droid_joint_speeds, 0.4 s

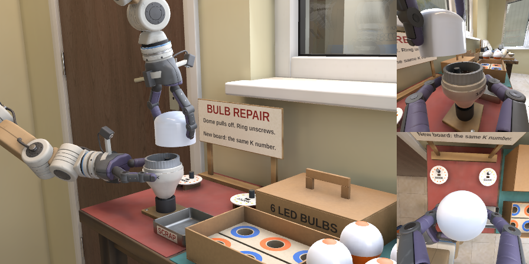R joints 121 5 -126 88 -55 19 -102, 476 -126 174, 20 2 -98, 10 -99 0, 78, tips 0 -49 146, 0 45 147. L joints 37 10 -85 76 21 4 130, 437 -125 93, 53 -85 0, -85 -53 0, 76, tips 0 48 146, 0 -44 146. Torso joints 478. Base. Camera -3 -913 361, 55 81 -21, 82 -57 -4

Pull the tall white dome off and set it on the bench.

[-0.44, -0.34, -0.09, -1.19, -0.12, 0.27, -0.65, 0.50, 0.000, 0.000, 0.000, 0.000, 0.000, 0.000, 0.00, 0.00, 0.00, 0.01, 0.00, 0.00, 0.00, 0.52, 0.000, 0.000, 0.000, 0.000, 0.000, 0.000, 0.000, 0.000, 0.000, 0.000]
